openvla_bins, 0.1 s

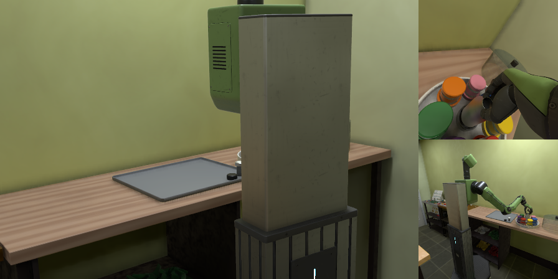R 247 -46 1905, 4 98 21, 50 -20 84, 21, tips 15 29 124, 24 65 125, 5 65 125, -10 43 56. Base. Camera 496, -3 -98 -21

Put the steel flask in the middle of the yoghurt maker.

128 132 129 129 125 126 16 128 128 128 128 128 128 128 128 128 128 128 128 128 128 128
